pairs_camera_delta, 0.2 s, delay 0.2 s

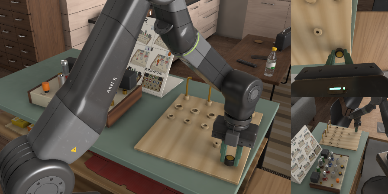R 237 175 864, -1 87 49, 89 23 -39, 27. Base. Camera 610, 1 -87 -49

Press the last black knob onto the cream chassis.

position x=-60 y=-47 z=+15 rotation rx=+0.0 ry=+0.0 rz=+0.0 grip=-27 | base forward=+0 left=+0 turn_left=+0.0
